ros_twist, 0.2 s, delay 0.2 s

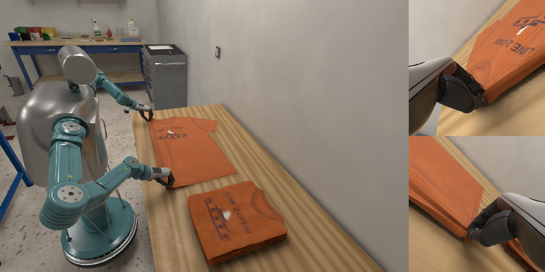R 427 -312 835, 24 1 -97, 97 1 24, 0, tips 17 44 123, 21 55 126, 4 49 124. L 426 316 834, 24 0 -97, -97 0 -24, 0, tips 15 -35 125, 21 -50 125, 3 -51 125. Base. Camera 327 -970 1566, 31 76 -56, 94 -34 6

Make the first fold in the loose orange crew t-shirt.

right_twist: {linear: {x: -0.001, y: -0.003, z: -0.003}, angular: {x: -0.01, y: 0.02, z: 0.00}}
right_gripper: {position: 0.000}
right_thumb: {thumb_x: 0.000, thumb_y: 0.000, thumb_z: 0.000}
right_index: {index_x: 0.000, index_y: 0.000, index_z: 0.000}
right_middle: {middle_x: 0.000, middle_y: 0.000, middle_z: 0.000}
left_twist: {linear: {x: -0.005, y: -0.001, z: -0.004}, angular: {x: 0.00, y: 0.00, z: 0.00}}
left_gripper: {position: 0.000}
left_thumb: {thumb_x: 0.000, thumb_y: 0.000, thumb_z: 0.000}
left_index: {index_x: 0.000, index_y: 0.000, index_z: 0.000}
left_middle: {middle_x: 0.000, middle_y: 0.000, middle_z: 0.000}
cmd_vel: {linear: {x: 0.000, y: 0.000}, angular: {z: 0.00}}
